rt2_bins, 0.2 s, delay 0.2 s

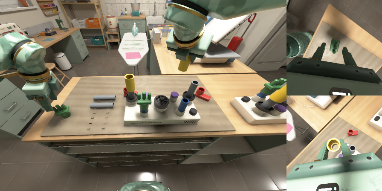R 518 -181 267, 57 -41 -71, -60 -80 -2, 36. L 431 375 120, -8 25 -96, 95 32 0, 55. Base. Camera 164 -3 430, 69 -2 -72, -3 -100 0

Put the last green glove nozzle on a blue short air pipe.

0 118 117 123 128 128 121 183 128 128 128 128 128 128 128 128 128 128
